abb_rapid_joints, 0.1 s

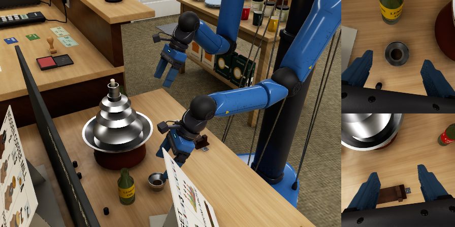R joints -15 0 128 -11 -102 -161, 482 -148 224, 46 -7 -89, -15 -99 0, 67. L joints -7 19 77 8 -68 164, 655 116 96, 46 -19 -87, -37 -93 0, 86. Torso joints 716. Base. Camera 1050 693 769, -48 -67 -57, -81 58 1
T_ROB_R: MoveAbsJ [-15.5,0.0,127.8,-11.0,-102.0,-160.6], vmax, fine, tool0;
T_ROB_R: g_MoveTo 67.4;
T_ROB_L: MoveAbsJ [-7.1,19.3,77.3,8.0,-67.7,164.2], vmax, fine, tool0;
T_ROB_L: g_MoveTo 86.0;
Set_torso [716.1];
Set_base [0.0,0.0,0.0];

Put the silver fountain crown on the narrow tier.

T_ROB_R: MoveAbsJ [-15.4,0.1,127.6,-11.0,-102.0,-160.6], vmax, fine, tool0;
T_ROB_L: MoveAbsJ [-7.2,20.4,73.3,8.1,-64.8,163.9], vmax, fine, tool0;
Set_base [-0.2,0.0,0.0];
